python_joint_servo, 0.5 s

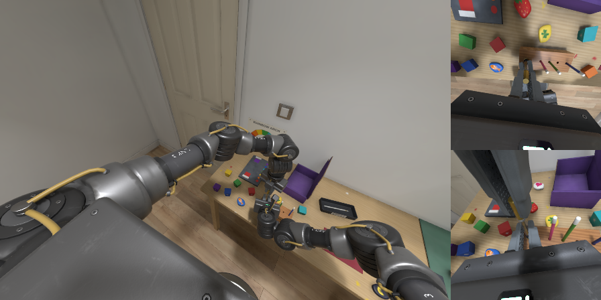R joints 58 2 -128 78 23 -69 100, 561 28 107, 85 15 -50, 18 -98 0, 11. L joints 76 -2 -99 57 -75 -8 134, 561 29 168, 0 0 -100, -26 -96 0, 12. Torso joints 909. Base. Camera 122 38 828, 63 33 -70, 47 -88 0
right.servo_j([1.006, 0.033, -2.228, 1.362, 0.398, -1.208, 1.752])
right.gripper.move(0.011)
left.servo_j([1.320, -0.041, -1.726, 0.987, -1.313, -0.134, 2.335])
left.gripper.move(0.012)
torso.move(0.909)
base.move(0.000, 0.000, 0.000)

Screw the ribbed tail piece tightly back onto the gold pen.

right.servo_j([1.008, 0.035, -2.229, 1.366, 0.400, -1.209, 1.753])
right.gripper.move(0.006)
left.servo_j([1.419, -0.061, -1.967, 1.058, -1.157, 0.052, 1.379])
left.gripper.move(0.007)
torso.move(0.908)
